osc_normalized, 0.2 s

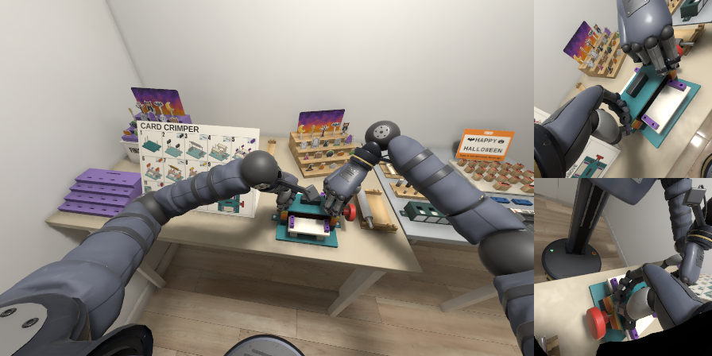R 493 -96 113, 0 0 -100, -75 66 0, 18, tips 16 30 124, 24 64 125, 5 62 125, -9 40 59, -21 40 54. L 476 52 112, 0 0 -100, -95 30 0, 19, tips 14 -30 123, 24 -63 125, 6 -63 124, -9 -40 59, -21 -40 54. Base. Camera 131 21 522, 72 18 -67, 25 -97 0

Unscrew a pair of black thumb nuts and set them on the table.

[0.000, 0.004, 0.003, 0.009, 0.001, 0.151, 0.54, -0.004, -0.019, 0.002, -0.005, 0.024, 0.001, 0.000, 0.017, 0.003, 0.000, 0.000, 0.000, 0.000, 0.000, 0.000, 0.000, 0.003, 0.002, -0.007, -0.014, 0.166, 0.51, 0.001, 0.021, 0.000, -0.004, -0.020, -0.001, -0.003, -0.024, 0.001, 0.000, 0.000, 0.000, 0.000, 0.000, 0.000, 0.000, 0.000, 0.000]
